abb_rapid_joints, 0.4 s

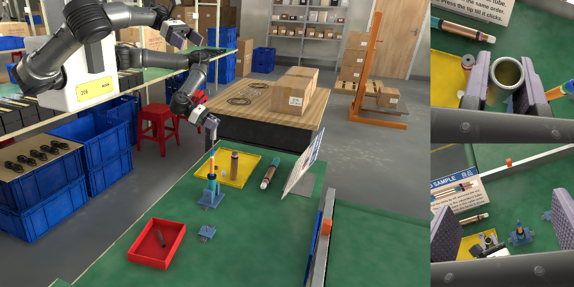R joints 122 9 -91 103 58 -102 -81, 518 38 1361, 89 -17 -42, -19 -98 0, 94. L joints 88 31 -110 114 15 -85 -72, 588 122 1031, 90 13 -42, 15 -99 0, 26. Torso joints 376. Base. Camera 1030 -935 1496, -34 83 -44, 92 40 3
T_ROB_R: MoveAbsJ [122.1,8.7,-90.5,103.2,58.1,-101.7,-81.4], vmax, fine, tool0;
T_ROB_R: g_MoveTo 93.9;
T_ROB_L: MoveAbsJ [88.3,30.9,-110.3,113.9,14.6,-85.0,-71.6], vmax, fine, tool0;
T_ROB_L: g_MoveTo 26.1;
Set_torso [376.4];
Set_base [0.0,0.0,0.0];

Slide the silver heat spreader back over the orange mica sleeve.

T_ROB_R: MoveAbsJ [122.1,8.8,-90.5,103.2,58.2,-101.6,-81.5], vmax, fine, tool0;
T_ROB_L: MoveAbsJ [94.5,24.0,-104.4,108.6,24.3,-83.1,-78.5], vmax, fine, tool0;
T_ROB_L: g_MoveTo 20.3;
Set_base [0.0,-0.1,0.0];
